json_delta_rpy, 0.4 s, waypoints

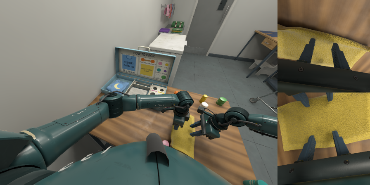R 364 -254 47, 8 38 -92, 97 -23 -1, 40. L 388 -170 45, -3 -13 -99, 97 -24 0, 39. Base. Head 8 45. Camera 110 11 555, 70 10 -71, 14 -99 0

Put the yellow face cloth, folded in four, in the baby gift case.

{"right": {"position": {"x": 0.0, "y": 0.8, "z": -19.7}, "rotation": {"roll": 0.3, "pitch": 0.0, "yaw": 0.0}}, "left": {"position": {"x": 0.3, "y": 1.2, "z": -19.4}, "rotation": {"roll": -0.2, "pitch": -0.1, "yaw": -0.1}}, "base": {"forward": 0.1, "left": -0.2, "turn_left": 0.0}, "head": {"pan": 0.1, "tilt": 0.0}}
